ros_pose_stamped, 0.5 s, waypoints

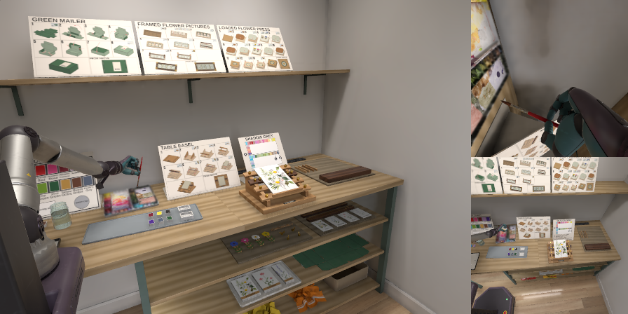R 758 -295 165, 17 -85 -49, 95 1 30, 0, tips 18 36 106, 19 53 108, 6 44 67, -10 41 61, -21 40 55. Base. Camera -597 -272 580, 89 -36 -27, -38 -92 -4
pose: {position: {x: 0.7579, y: -0.2954, z: 0.1652}, orientation: {x: 0.658, y: 0.559, z: -0.248, w: 0.439}}
gripper: {position: 0.0000}
thumb: {thumb_x: 0.0178, thumb_y: 0.0358, thumb_z: 0.1062}
index: {index_x: 0.0194, index_y: 0.0529, index_z: 0.1083}
middle: {middle_x: 0.0058, middle_y: 0.0442, middle_z: 0.0675}
ring: {ring_x: -0.0101, ring_y: 0.0414, ring_z: 0.0608}
little: {little_x: -0.0211, little_y: 0.0403, little_z: 0.0552}
base: {forward: 0.0000, left: 0.0000, turn_left: 0.000}

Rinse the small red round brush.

pose: {position: {x: 0.8152, y: -0.3480, z: 0.1180}, orientation: {x: 0.661, y: 0.554, z: -0.233, w: 0.449}}
thumb: {thumb_x: 0.0179, thumb_y: 0.0387, thumb_z: 0.1047}
index: {index_x: 0.0193, index_y: 0.0490, index_z: 0.1060}
middle: {middle_x: 0.0067, middle_y: 0.0436, middle_z: 0.0676}
little: {little_x: -0.0210, little_y: 0.0404, little_z: 0.0550}
